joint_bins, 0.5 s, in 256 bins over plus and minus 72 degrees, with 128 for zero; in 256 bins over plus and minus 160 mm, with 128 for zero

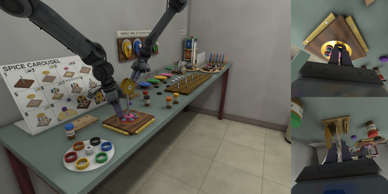R joints 66 54 -120 75 -18 35 28, 442 -303 884, 4 67 -74, -100 -1 -6, 18. L joints 65 12 -127 92 -40 -13 29, 259 20 822, -19 -18 -97, 68 -73 0, 12. Torso joints 593. Base. Camera -257 527 1164, 55 -76 -35, -81 -58 -3

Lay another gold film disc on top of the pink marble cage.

128 128 128 128 128 128 128 0 128 129 128 128 129 128 127 72 128 128 128 128
